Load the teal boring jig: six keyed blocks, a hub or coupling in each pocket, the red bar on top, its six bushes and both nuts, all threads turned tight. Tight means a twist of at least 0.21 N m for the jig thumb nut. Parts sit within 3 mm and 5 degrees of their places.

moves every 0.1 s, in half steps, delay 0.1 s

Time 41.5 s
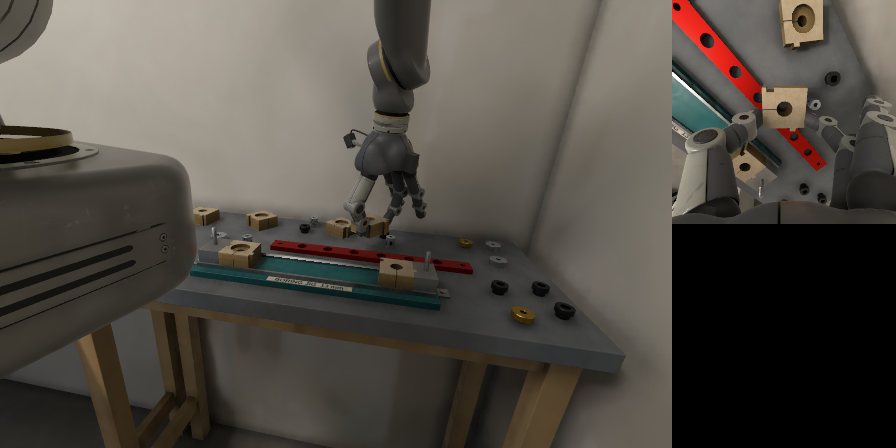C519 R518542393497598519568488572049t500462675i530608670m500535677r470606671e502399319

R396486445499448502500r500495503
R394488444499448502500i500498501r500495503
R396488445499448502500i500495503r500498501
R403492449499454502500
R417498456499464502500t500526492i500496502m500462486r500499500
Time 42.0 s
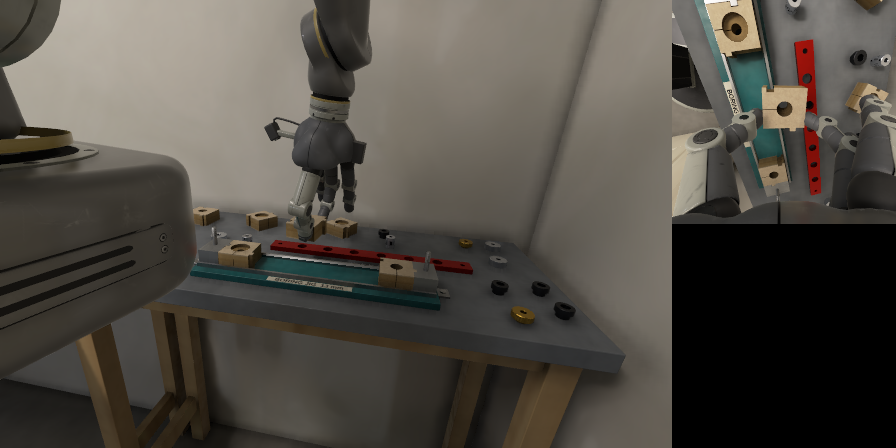C519 R490539377490598516527488596049t500462675i530603673m500535677r470601674e492391309

R439510469498478504500
R462518481498490504500
R482516492i500497501r500497501
R494512499
R500508500i500497501r500496501
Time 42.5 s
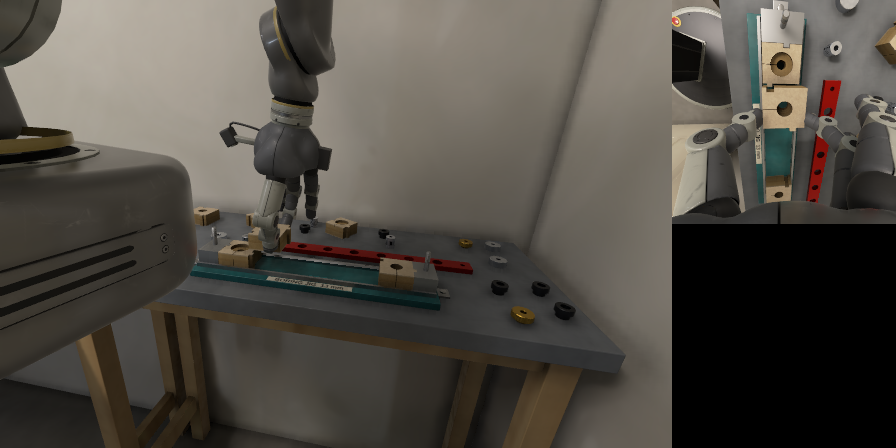C519 R480542372487598514516489598049t500462675i530598675m500535677r470597675e491391310

R502504501i500496501r500497501
R500502500
hold
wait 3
R500504500499502502500
R500508500496502503500
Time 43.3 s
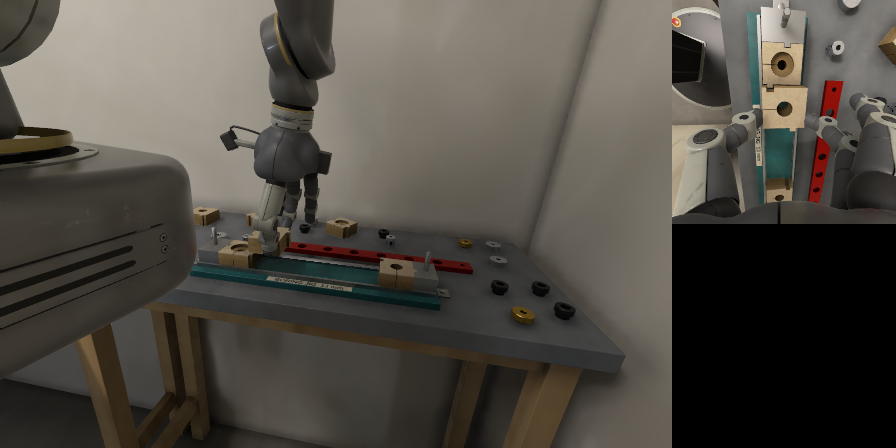C519 R480543372487598513517489598049t500462675i530594676m500535677r470595676e493391311

R500508500
R500508500
R500506500
R500506500
hold
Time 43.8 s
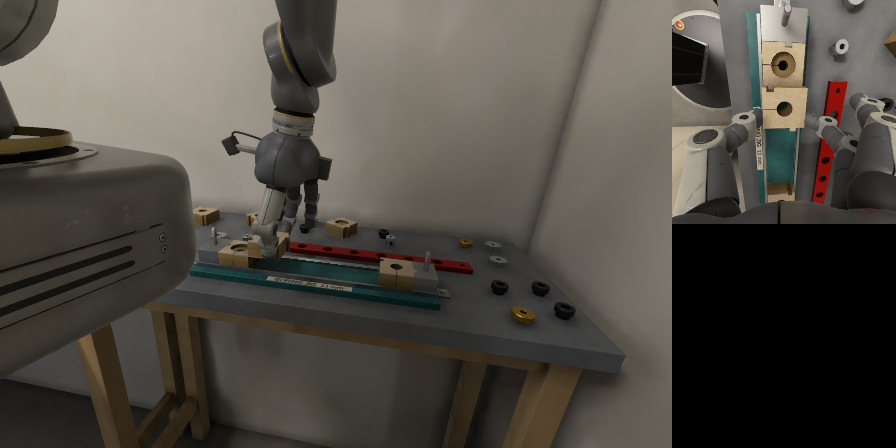C519 R480545372486598512517491598049t500462675i530594676m500535677r470595676e494393313

hold
hold
R500506500
R500514500
R500518500
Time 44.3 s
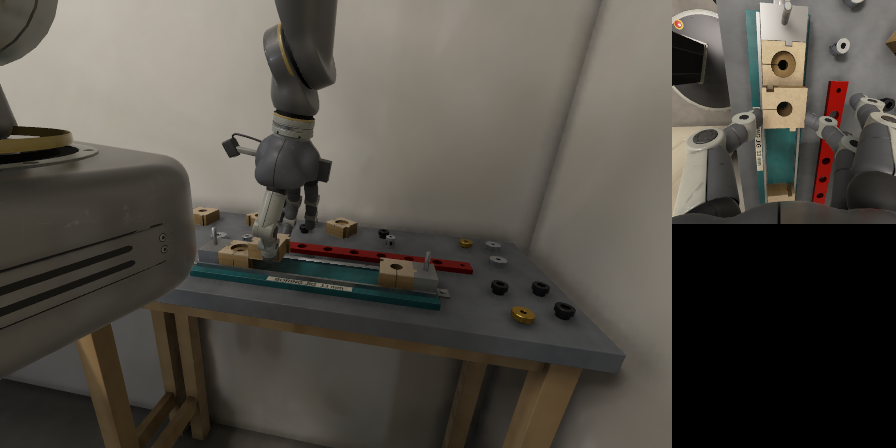C519 R480547372486598512517490598049t500462675i530594676m500535677r470595676e495394315

R500516500
R500514500
R500512500
R500510500
R500508500
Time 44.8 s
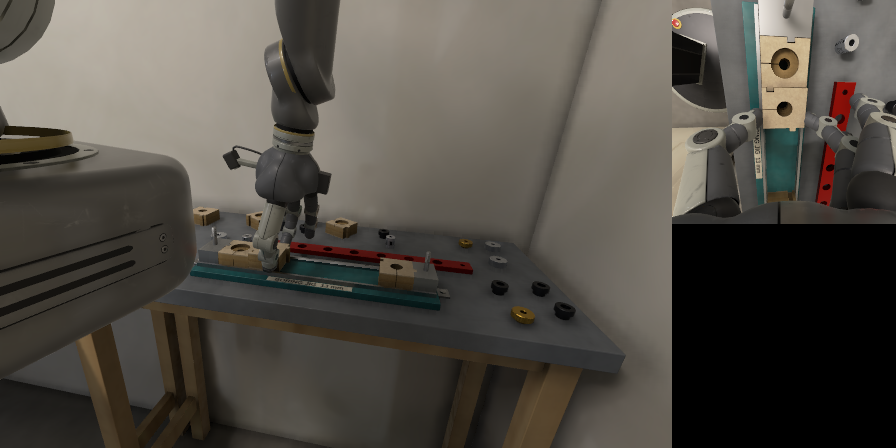C519 R480551372486598512517491598049t500462675i530594676m500535677r470595676e496396319

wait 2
R500502500t500520495m500471491
Rt500507499m500490498
Rt500499500m500501500
R500498500t500498500m500502500
R500490500t500497500m500502500
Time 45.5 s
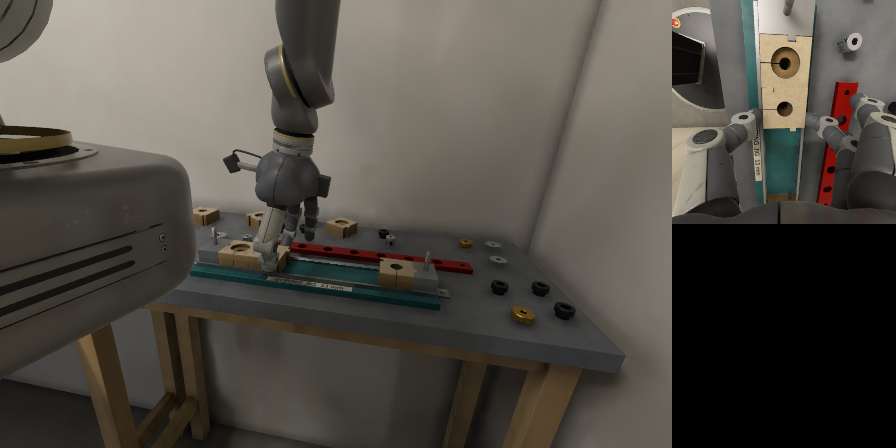C519 R480551372486598512517491598054t500461675i530594676m500538677r470595676e496396319

R500480500t500496500m500503500
R497470505500502500500t500491500i500514493m500508500r500514493
R495468513499506502500t500493500i500517491r500517491
R489476533501524503500i500520488r500517490
R482486549501544503500i500514490m500502501r500516489
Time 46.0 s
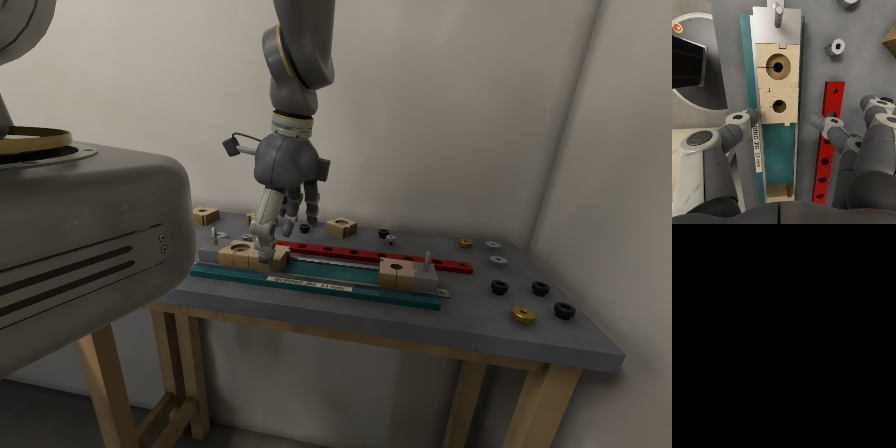C519 R479545376486598513526491596069t500453675i530611667m500545677r470610668e492392316

R478492556500558504500i500511492r500513490
R476494555502564505500i500508494r500509493
R478496552503562504500t500499501
R481498547504556502500i500503497r500502498e457498536
R483500543504552502500
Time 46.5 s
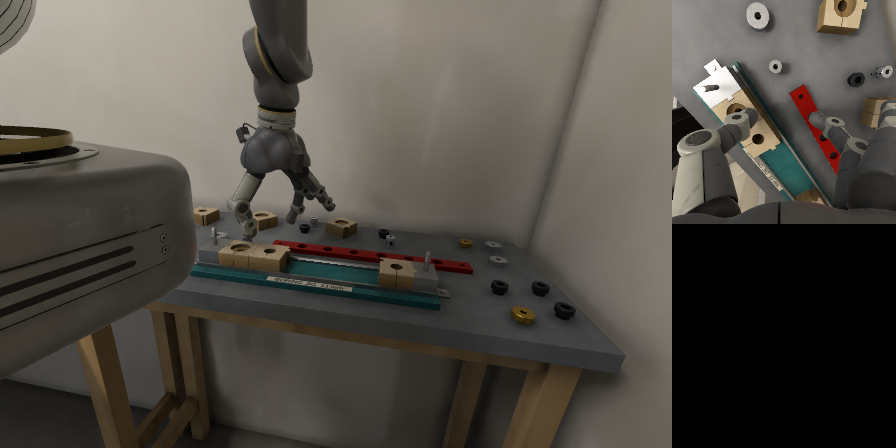C519 R473543391492598521574492567071t500452676i530623658m500546678r470624658e480391326

R484500541503550504500
R484498541504548502500e456500530
R483500539502546501500i500501500e457502529
R484500537502546501500e452504529
R485498540504546500500
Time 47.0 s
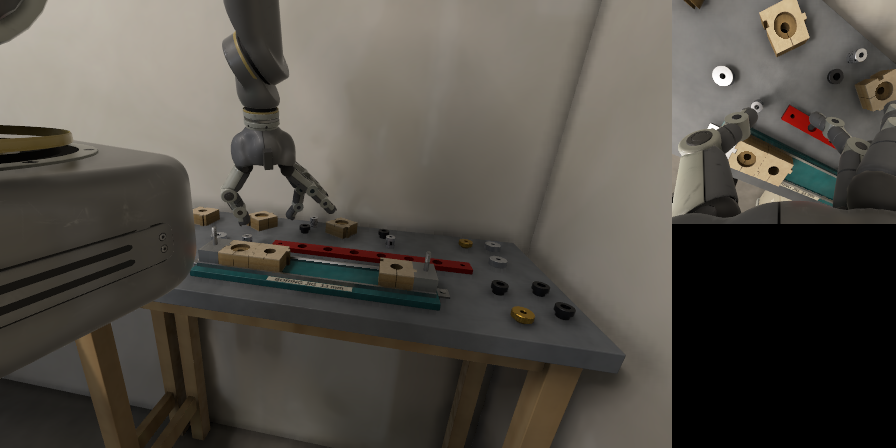C519 R469543402500597524596493525071t500451676i530626656m500546678r470624657e468391335

R484498537504544500500
R484500537503544499500
R486500538502544501500
R485500540504546500500
R484500541504550500500
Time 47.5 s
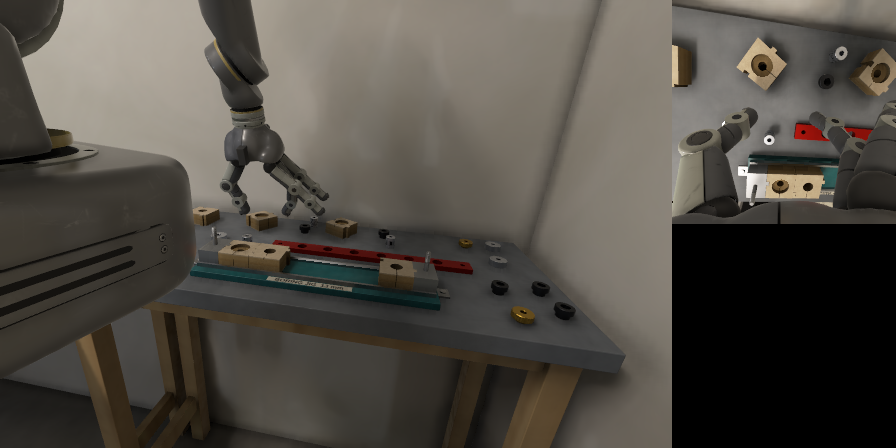C519 R465543413510596524598494481071t500451676i530625657m500546678r470624657e452394342

R480500544503550499500
R480504548504554497500
R479506555504558497500
R479510550504548497500
R485516540504530497500
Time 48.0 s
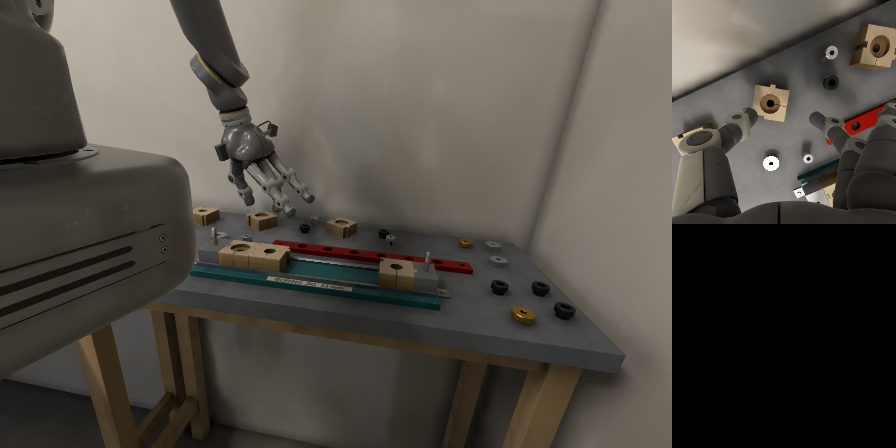C519 R459545426522596519576495436071t500451676i530625657m500546678r470624657e433402351

R492516523503514499500
R498512508
R500508500
R500504500500498500500
R500502500
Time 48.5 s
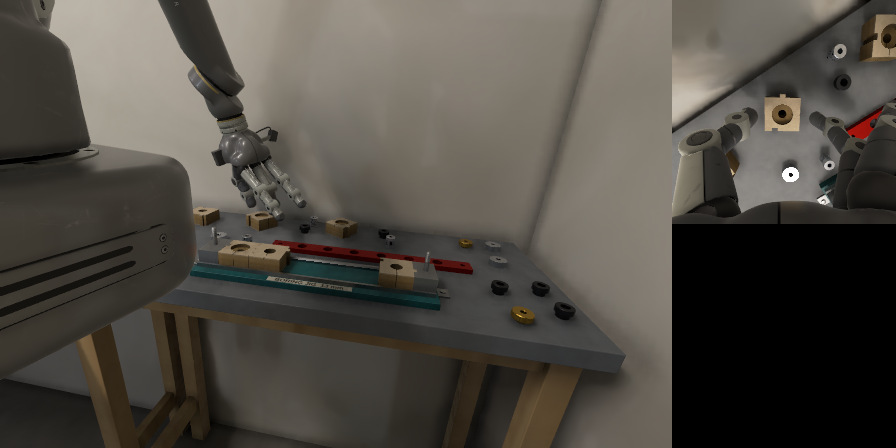C519 R458548430524595518572495431071t500451676i530625657m500546678r470624657e430406355

hold
hold
R500502500
R500510500
R501520498
R501522498
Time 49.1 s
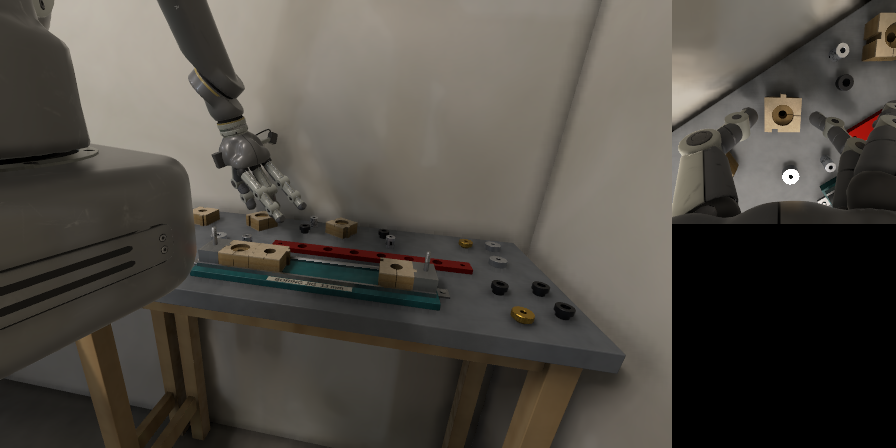C519 R458550430524595518573495431071t500451676i530625657m500546678r470624657e429407356

R500520500
R500516500
R500514500
hold
R502502501
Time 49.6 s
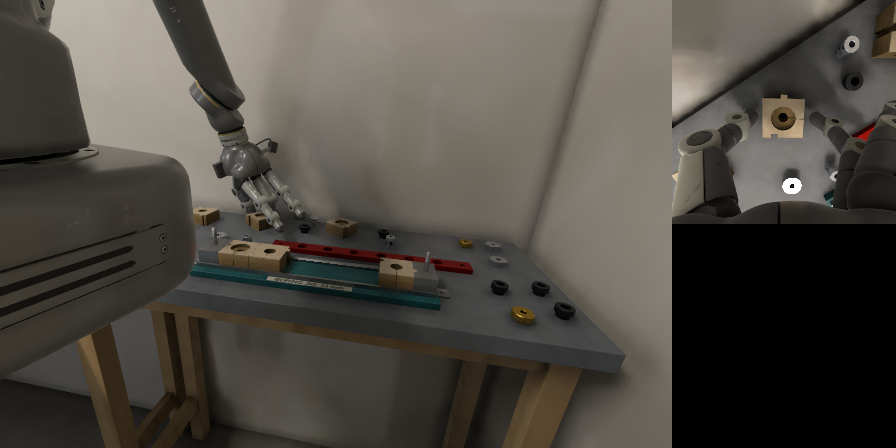C519 R458554430524595518573495431071t500451676i530625657m500546678r470624657e429410359

hold
hold
Rt500504500m500496500
Rt500512500m500488500
Rt500512500m500488500
Rt500504499m500495499
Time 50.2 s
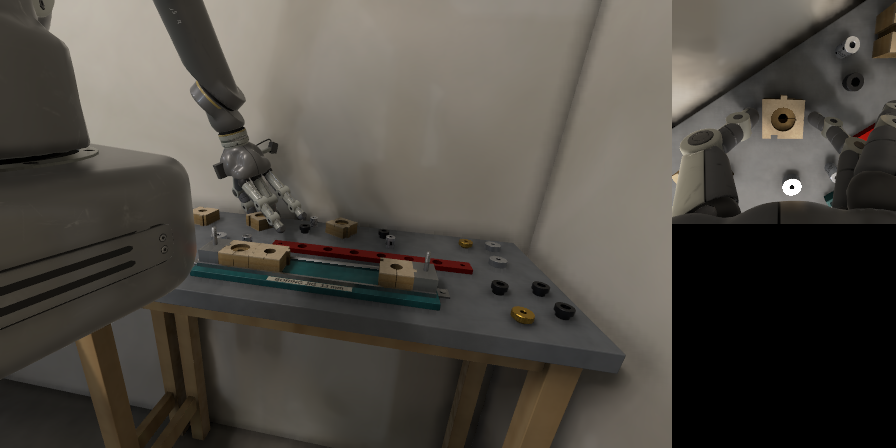C519 R458554430524595518573495431058t500458676i530625657m500539679r470624657e429410359

Rt500512497i500497503m500482495r500495504
Rt500521494i500493506m500467489r500493506
R500498500t500529491i500491508m500458483r500492506
R500486500i500492506m500460484r500492506
R502474496t500529491i500492506r500492506
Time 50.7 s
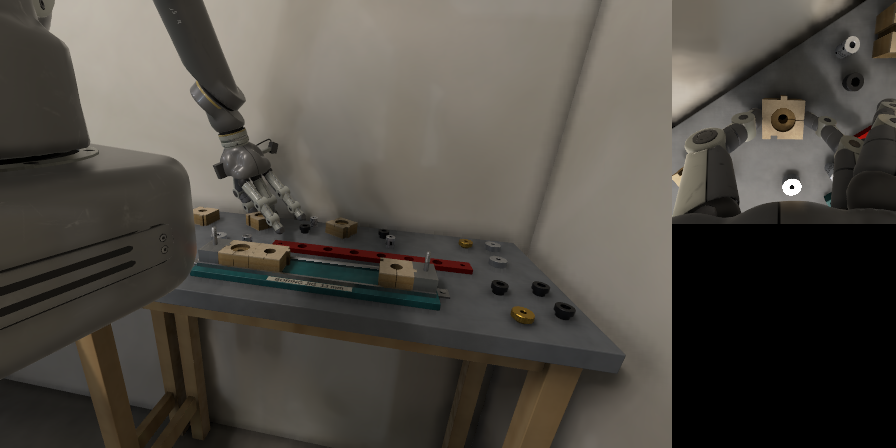C519 R458554430524595518573495431049t500462675i530618663m500534677r470617663e429409358

R509470480500504500500t500527492i500494505m500462486r500492505e510474478
R520470459500512500500t500526493m500463487r500492505e507470470
R533474436500528500500t500525493i500499500m500464487r500492505e499470465
R541478418500542500500t500524493i500498501m500465488r500492505
R546480409498550499500i500495503r500492504
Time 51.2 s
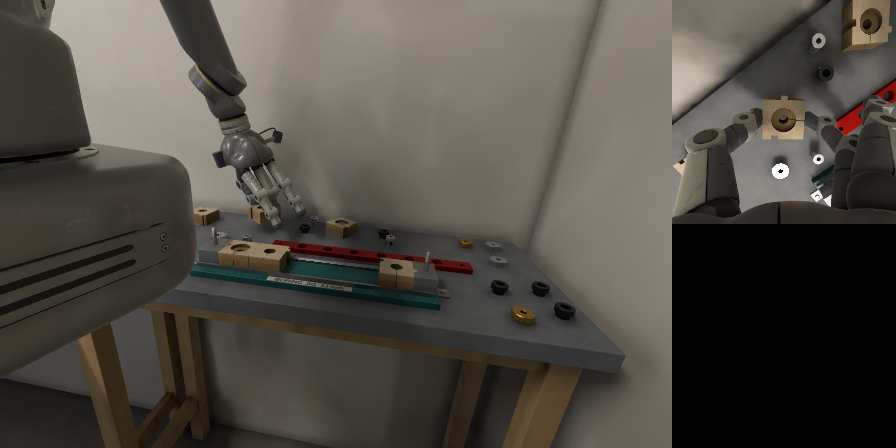C519 R464546419526595515561496421049t500462675i530608670m500534677r470604671e430401349

R549482406498552499500i500494503m500466488r500493504
R550484404498552499500t500523494r500494503
R550484404498550499500i500496502e482486470
R550484404498550499500i500495502e471494475
R549486406498550499500e468500483
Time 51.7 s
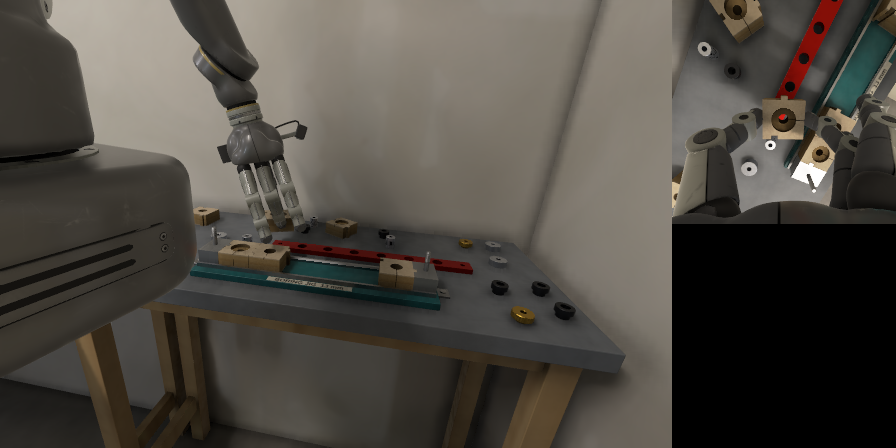C519 R478541392530596501517496402049t500462675i530601674m500535677r470595676e426396340

R546490416498544499500i500496502m500467489e475502491
R540496428498536499500i500497501e483504498
R528504449498522499500e487508507
R518512467498510499500e493508512
R509512484e499506511
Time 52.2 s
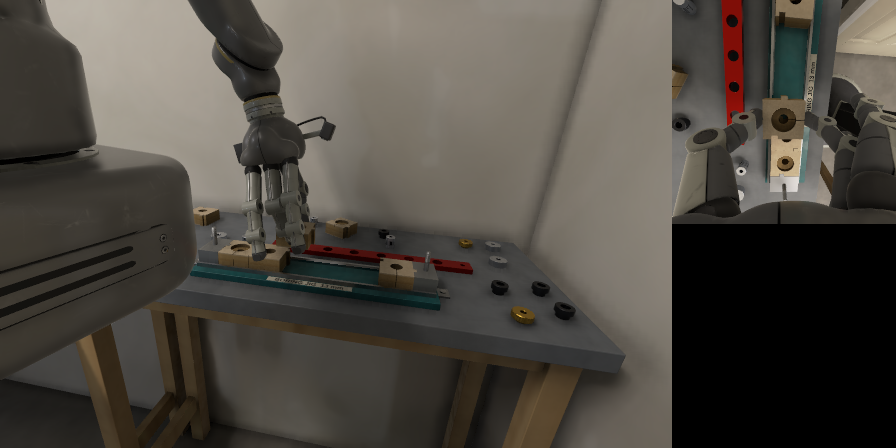C519 R488541372528596491484495401049t500462675i530595676m500535678r470595676e423397340

R503510495e500506509
R500506500e499504506
R499504502e500502504
Re499502502
hold
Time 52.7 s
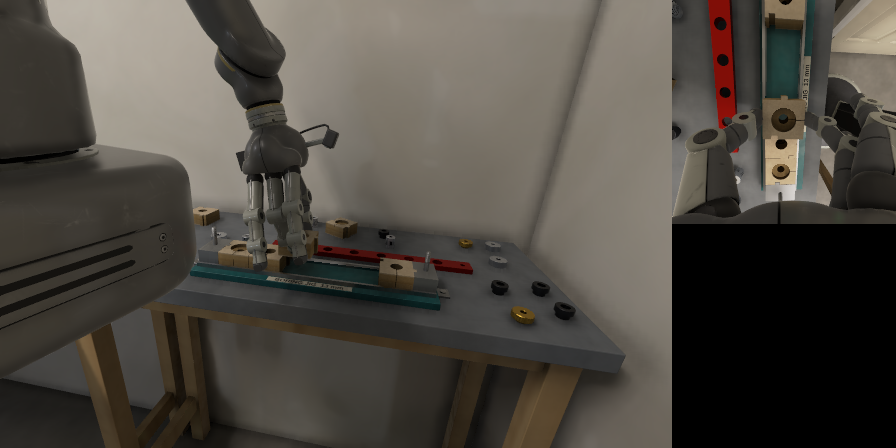C519 R489543371528595490483495402049t500462675i530594676m500535678r470595676e423398341

hold
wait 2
R503502499
R505504498502500501500
R503504499
R500504500
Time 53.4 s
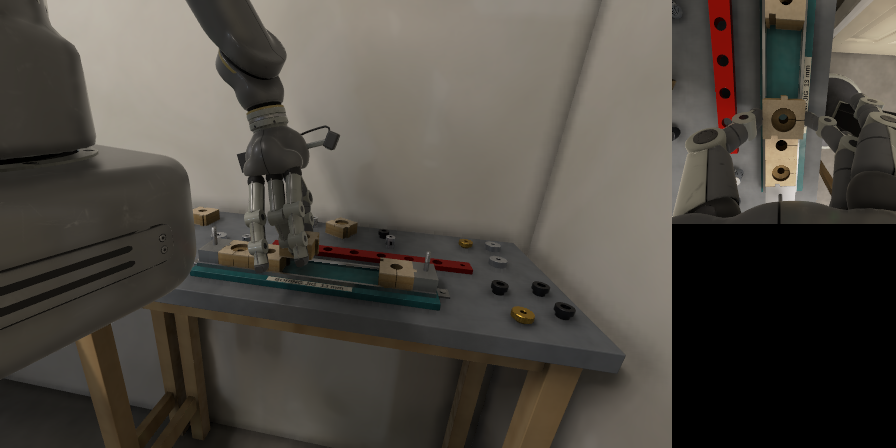C519 R490543371528596491484495401049t500462675i530594676m500535678r470595676e424398342

R500506500
R500508500
R500506500
R500506500
hold
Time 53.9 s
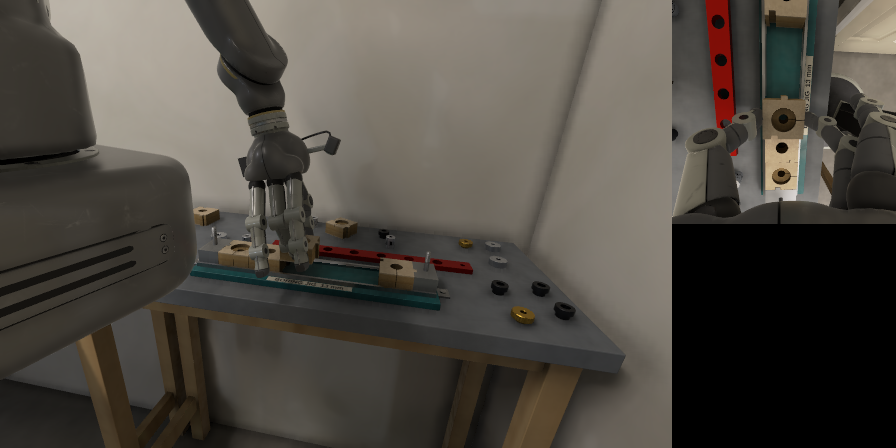C519 R490545371528596491484495401049t500462675i530594676m500535678r470595676e424399343

hold
hold
R499506497
R498514499
R498518499499500502500
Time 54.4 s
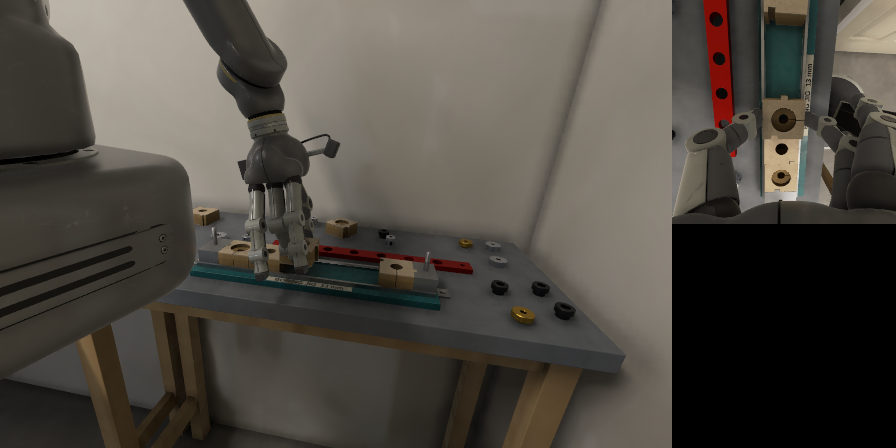C519 R489547371528596491483495401049t500462675i530594676m500535678r470595676e425400345

R500516500
R500514500
R498514499
R500510500
R502506501
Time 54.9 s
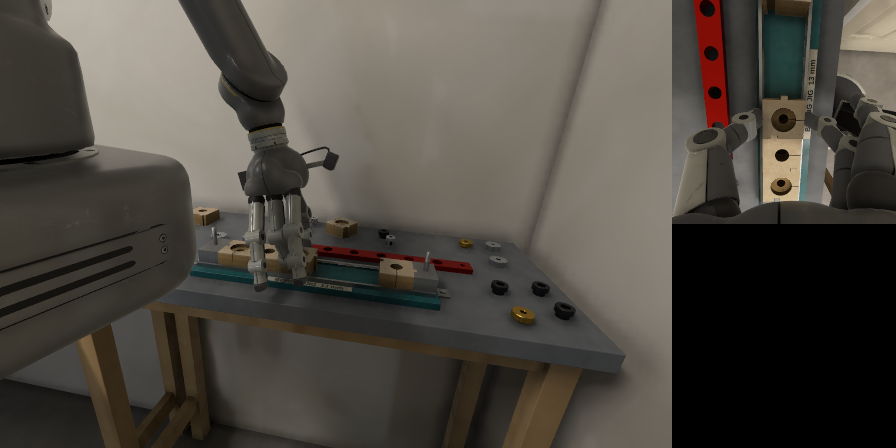C519 R489551371527596490484495401049t500462675i530594676m500535678r470595676e426402348

R500504500
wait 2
R500502500t500512498m500483496
Rt500501500m500499500
Rt500498500m500501500
R500500500t500497500m500502500
R500490500t500496500m500502500
R500478500t500492500i500509496m500508500r500508496
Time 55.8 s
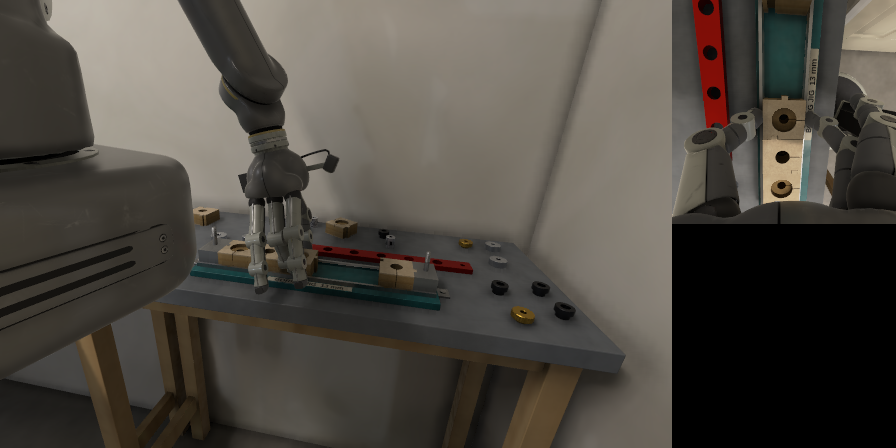C519 R489551371527596490484495401055t500459676i530594676m500538678r470595676e426401348

R495470504i500519490m500508500r500517491
R486466513500496500500i500520488r500517490
R464474533500484500500i500516489r500516489
R441484552499470502500i500512491r500513490
R427492567500456504500i500509493r500510492
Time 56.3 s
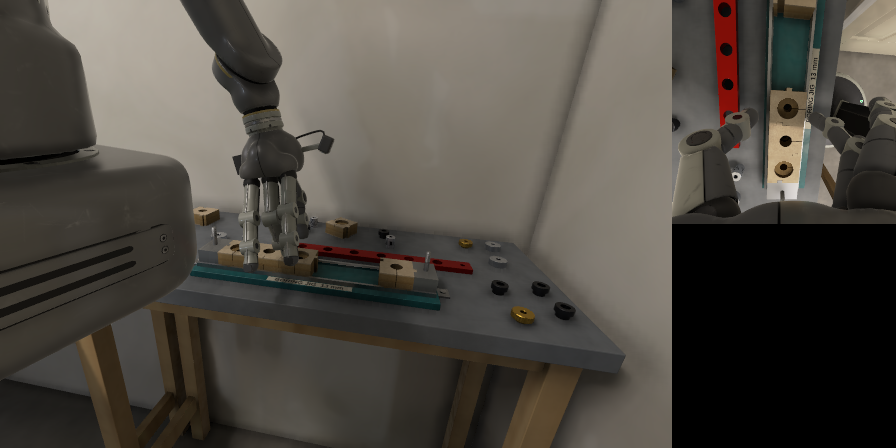C519 R483544376527596493492495400070t500452676i530617663m500545678r470616664e421398340

R417496575500446504500r500506495
R416498574499440506500r500504497
R415500576499440506500i500501499
R418500578499440506500
R416500577499440506500
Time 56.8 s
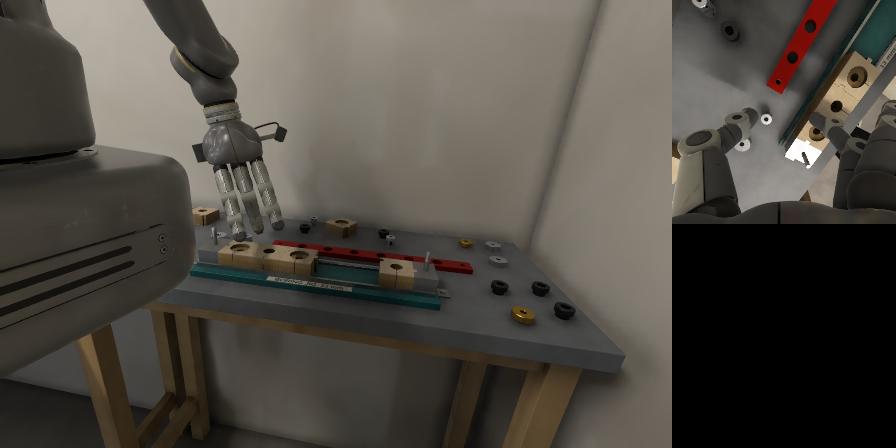C519 R460543397523597505545494411070t500452676i530624658m500546678r470625657e419398339

R416500577497440505500
R416500577497440505500e518508526
R415500579496440507500
R419500576497442505500
R423504569496448503500
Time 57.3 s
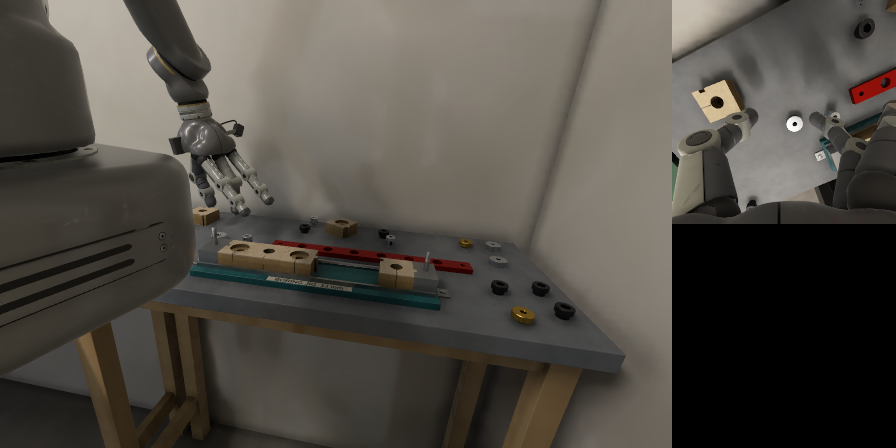C519 R436543419514598512587494451070t500452676i530624657m500546678r470625657e421402346

R431508563496458503500
R451512548498474504500
R470516529501490503500
R484514512
R495510504502500501500
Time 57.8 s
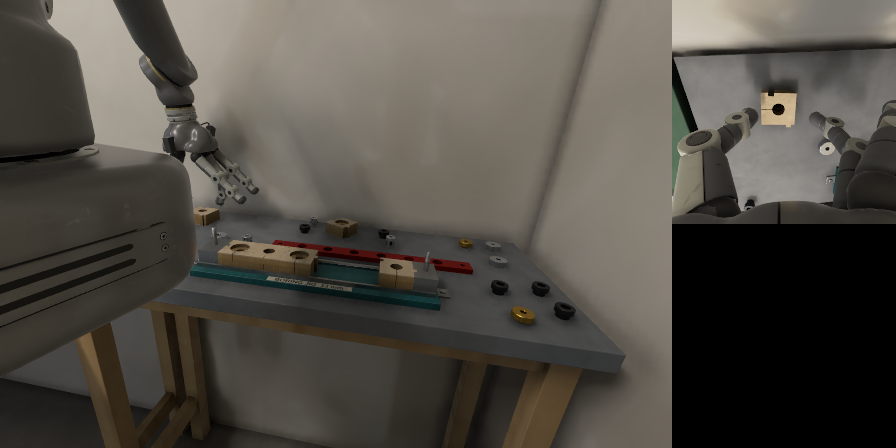C519 R421547432509599513597494476070t500452676i530624657m500546678r470625657e419408353

R502506501
R503504499
hold
hold
hold
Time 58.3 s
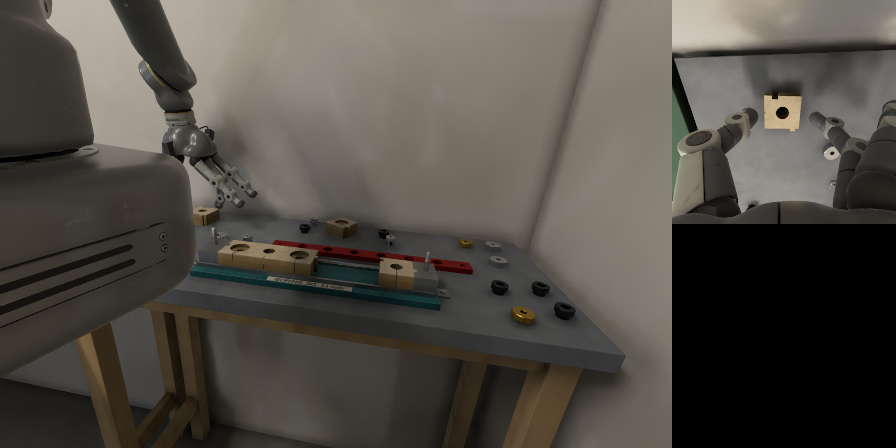C519 R421548432509599513597494476070t500452676i530624657m500546678r470625657e419409354

R500510500
R500520500
R500524500
R501520498
R501516498
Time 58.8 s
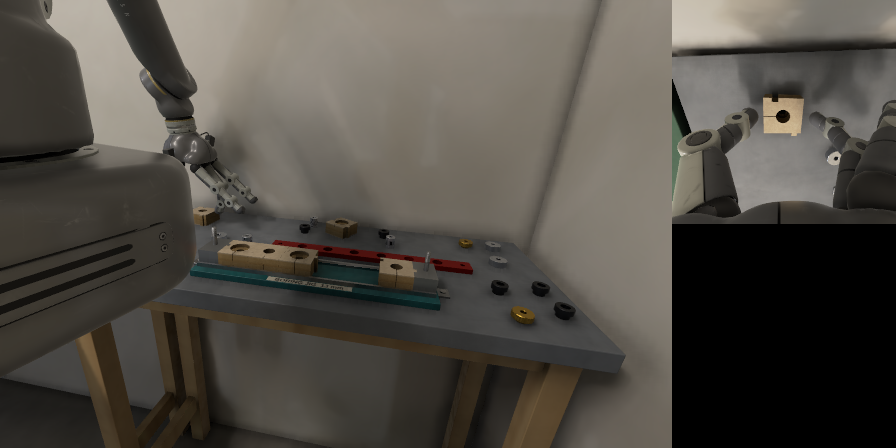C519 R421552432509599513597494476070t500452676i530624657m500546678r470625657e418411356

R500514500
R500508500
hold
hold
hold
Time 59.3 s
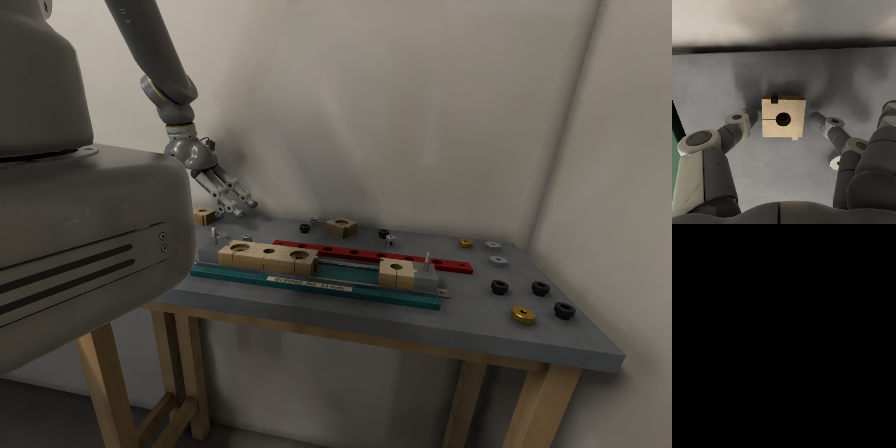C519 R421554432509599513597494476070t500452676i530624657m500546678r470625657e418412357

Rt500504500m500496500
Rt500512500m500488500
Rt500512500m500488500
Rt500507499i500498501m500490498r500499501
Rt500516496i500494505m500476493r500496504
Rt500526492i500493506m500461485r500492507
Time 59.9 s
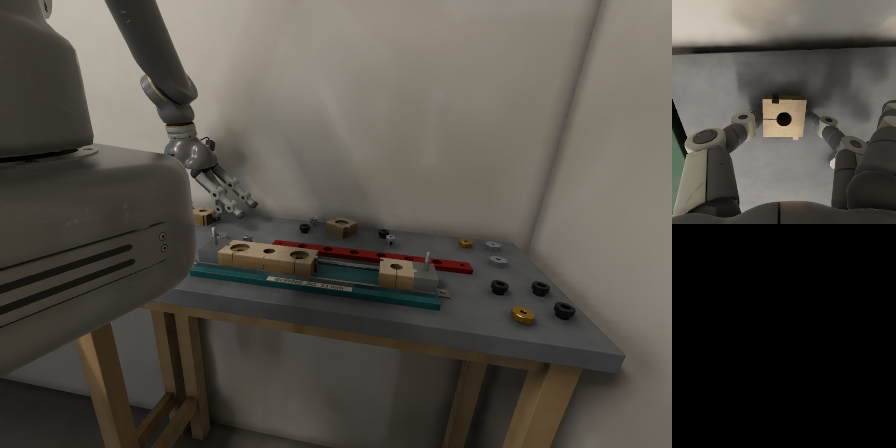C519 R421554432509599513597494476052t500461676i530623658m500536678r470624657e418412357

R500498500t500528491i500492506m500459484r500491507
R503486499t500531490i500492506m500457483r500492507
R507474495t500530491i500492506m500458484r500492506
R527470480500494500500t500528491i500492505m500459484r500492505
R552474464500486500500t500527492i500492505m500460485r500492505
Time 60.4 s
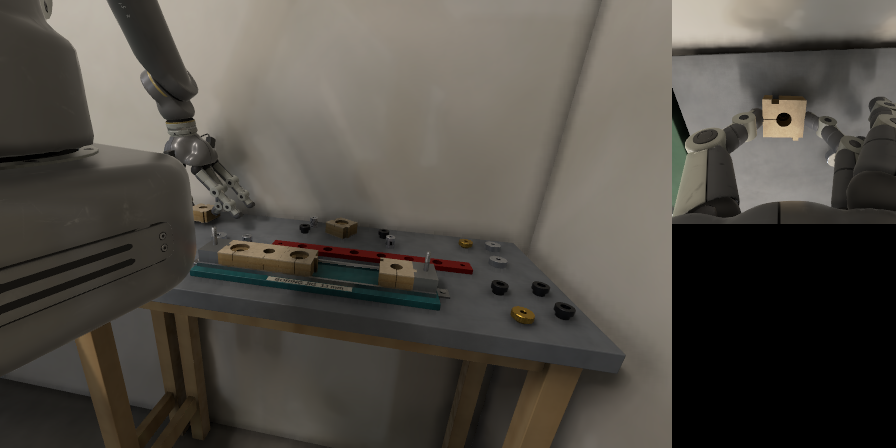C519 R422551431509599514597494477049t500463675i530611668m500535677r470612667e420408354

R575480450499472502500i500492505m500461485r500494504
R588484439499458502500t500526492i500492505m500461486r500493504
R591488438500454500500i500493504m500462486r500495503
R585490442498454499500i500496502r500498501
R579492443498456499500r500498501
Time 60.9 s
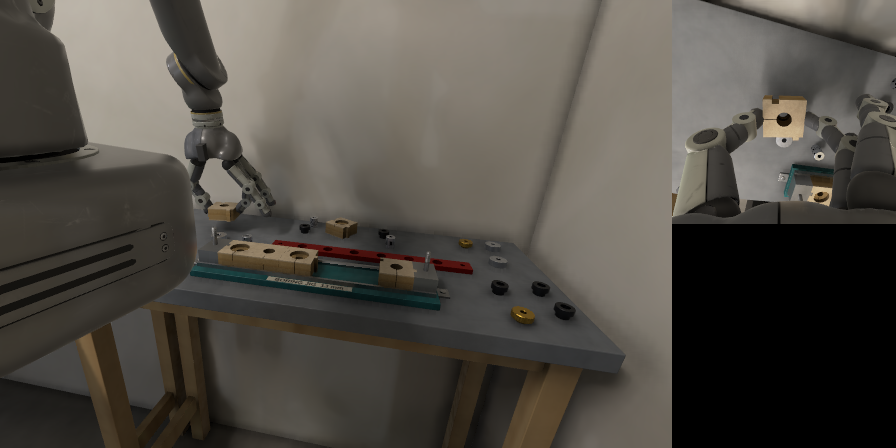C519 R442546418504599516600495506049t500463675i530600674m500535677r470602674e437399348

R578492445498458499500t500525493i500498500e568478469
R580490446497458501500e554482468
R576490448499458502500i500497501r500498501e549484470
R575492450500458500500e546486471
R575494450498458499500e548490471
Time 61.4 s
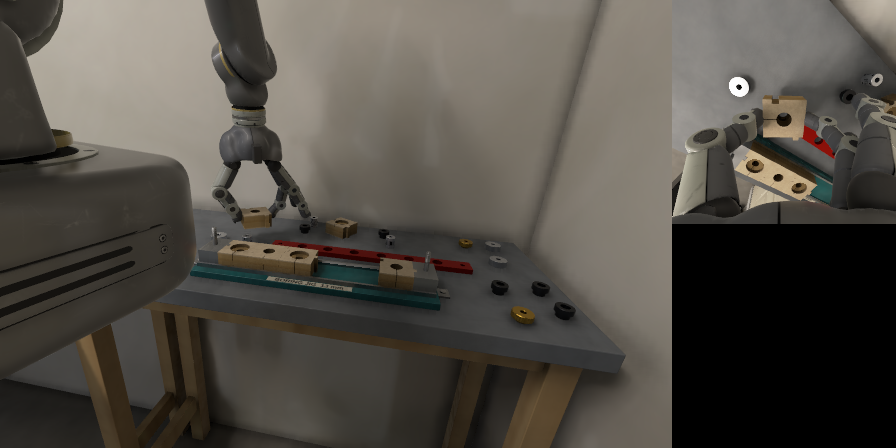C519 R466544402497599516586495550049t500462675i530596676m500535677r470600675e458392338

R574494449498460499500e553492470
R573492451500460500500e554492468
R575492448500458500500
R580492446498456499500
R585492444498454499500
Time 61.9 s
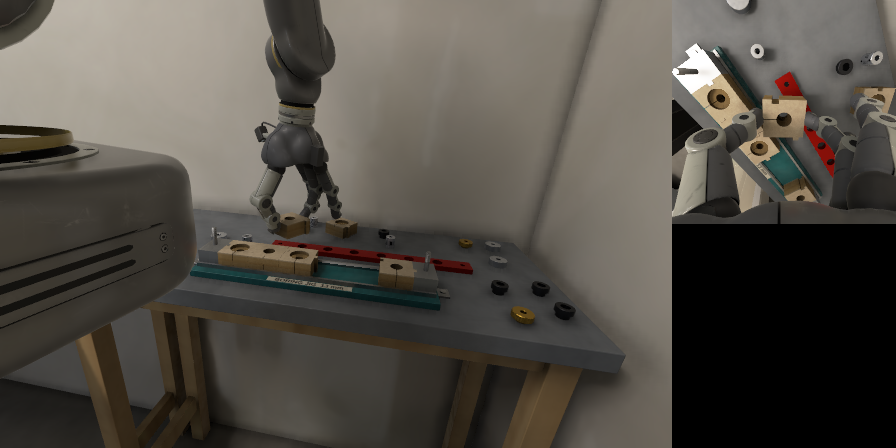C519 R487542387491599514560494580049t500462675i530595676m500535677r470599675e473390329

R593492439500450500500
R592492437499450502500
R586496440498458499500
R573502451498470499500
R552508464498484499500
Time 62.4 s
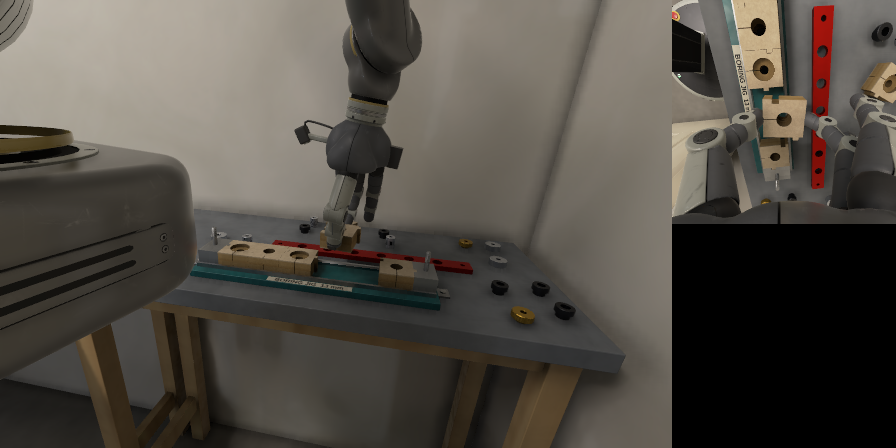C519 R511540371487599509521494598049t500462675i530595676m500535677r470599675e486391320

R532510479500494500500
R514510492
R504508497
R500506500499500497500
hold
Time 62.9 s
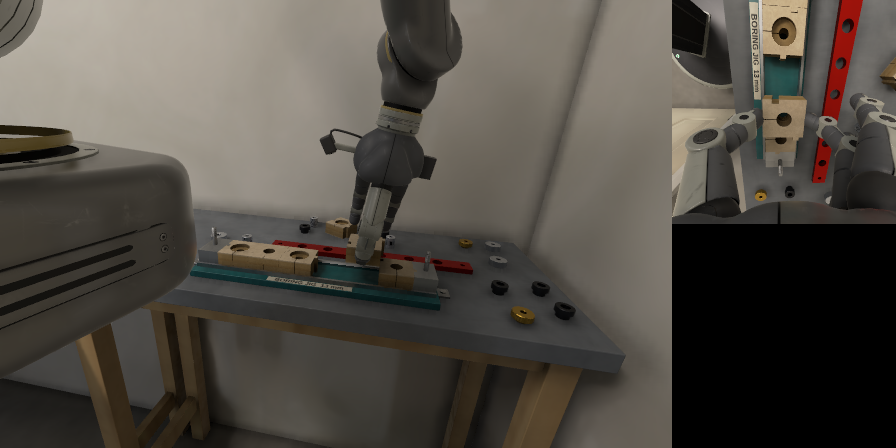C519 R517542367486599508516494599049t500462675i530595676m500535677r470599675e490393320

hold
R500500500
hold
hold
Rm500463487r500499500
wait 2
R500504500r500497501
R499508497501500503500
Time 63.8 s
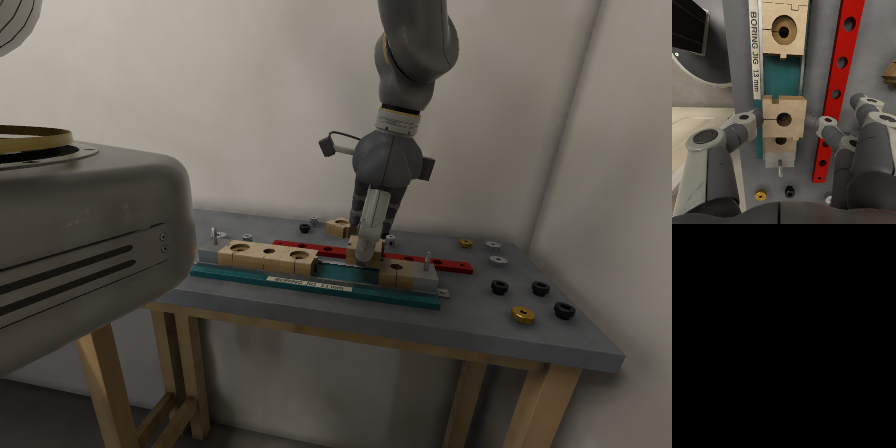C519 R517543367487599508516494599049t500462675i530595676m500535677r470597675e490393321

R501508498
R501506498
R500506500
R500506500
R500504500
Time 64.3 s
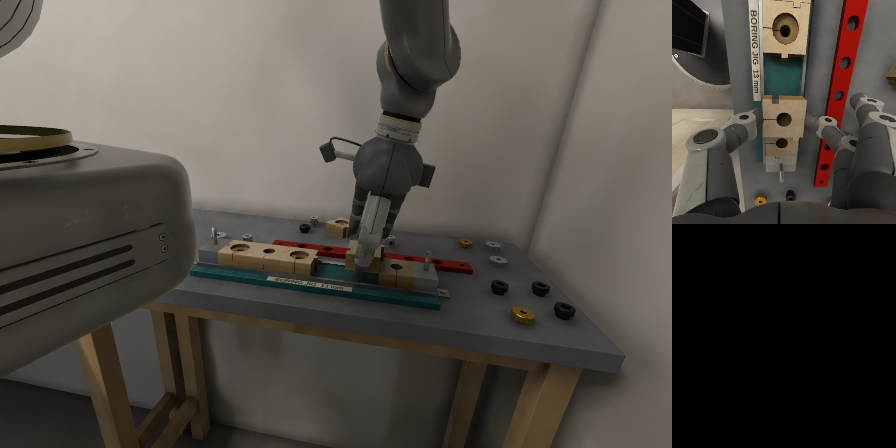C519 R517545367485599508516494599049t500462675i530595676m500535677r470595676e492394321

hold
hold
hold
R500506500
R500514500
R503516499
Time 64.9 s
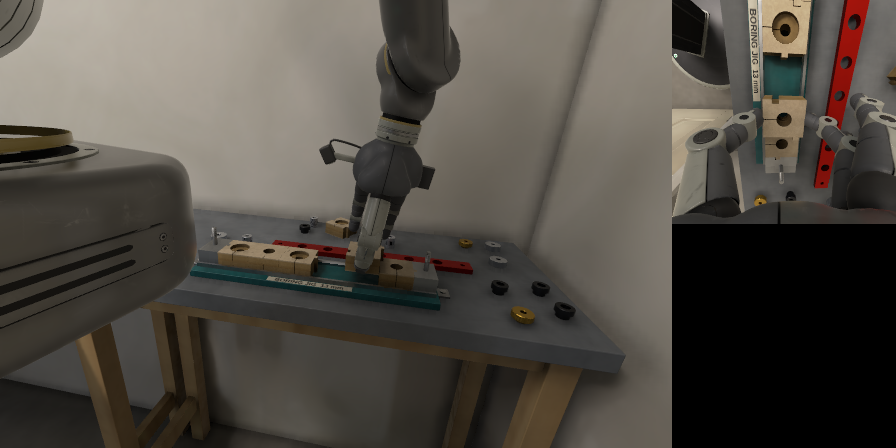C519 R517546367485599508516494599049t500462675i530595676m500535677r470595676e493395322

R503516499
R500514500
R500514500
R500510500
R500506500
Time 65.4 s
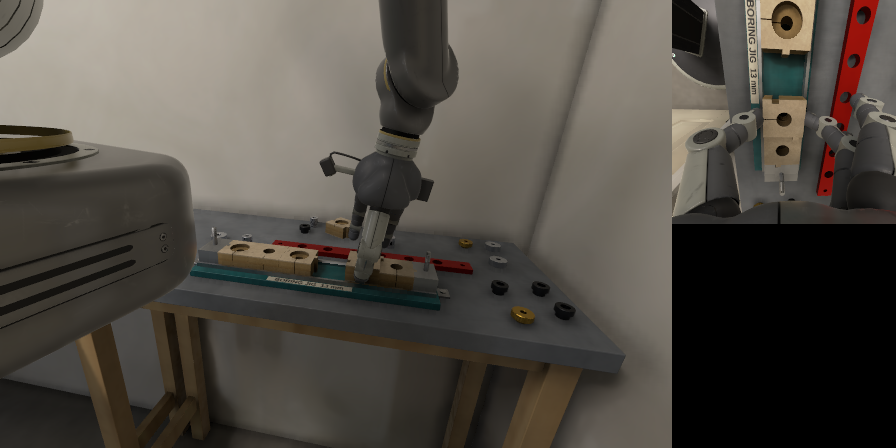C519 R517551367485599508516494599049t500462675i530595676m500535677r470595676e496397324

R500504500
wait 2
Rt500519495m500471491
R500502500t500507499m500490498
Rt500499500m500501500
R500498500t500498500m500502500
R500490500t500497500m500502500
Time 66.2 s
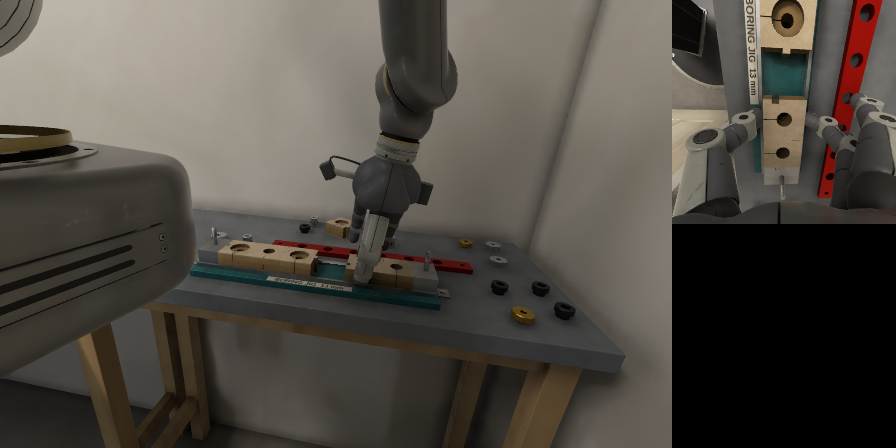C519 R518551367486599508516494599053t500461675i530595676m500537678r470595676e496397324

R499480502500498500500t500496500m500503500
R499470506500496500500t500491500i500514492m500508500r500514492
R498466517499490497500t500493500i500520489r500520489
R496474532499470493500i500520488r500520488
R495486547500448491500i500516489r500515489
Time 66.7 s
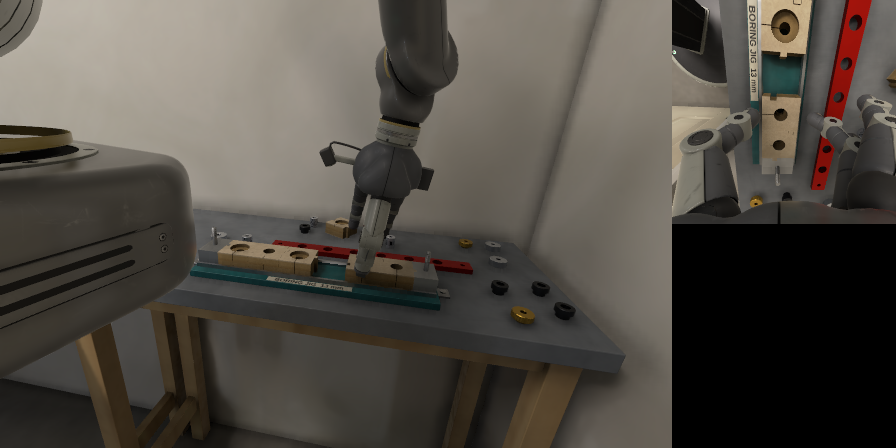C519 R517545370487599507509494599068t500453675i530610668m500545678r470611668e491394323

R492494555501430489500i500511492r500510492
R493496558503418486500i500507494r500507494
R493496558506416485500
R491498557509416487500i500503498
R494500556510416490500i500505496r500501499
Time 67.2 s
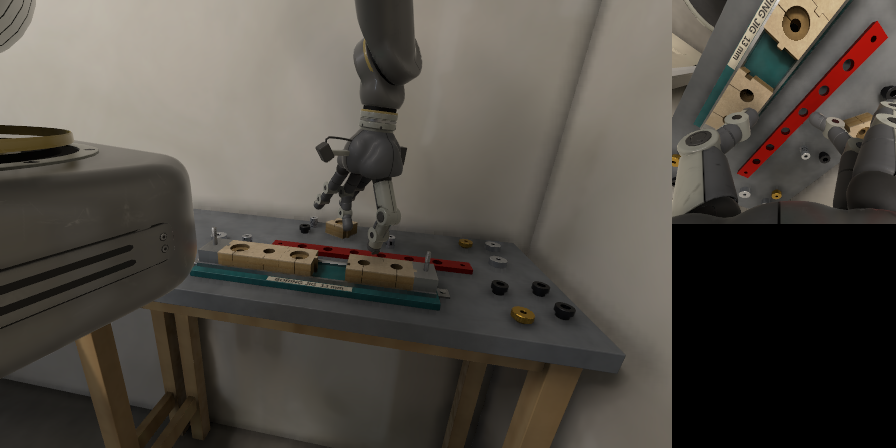C519 R515543385495600504439494579070t500452675i530621660m500546678r470624658e491396328

R496500557512416491500i500503497
R494500556516416493500
R495500554516416495500
R497500555515416497500i500503497
R496502557516416500500
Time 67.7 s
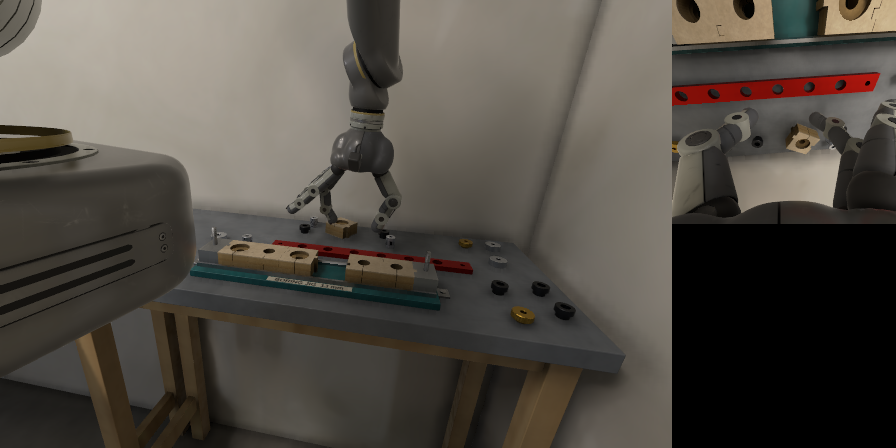C519 R514543401495599513400494508070t500452675i530622659m500546678r470625657e501402328

R496504557516416504500
R499504556515416506500
R500504555515422506500
R498508549512432507500
R495512543508452507500e551568512
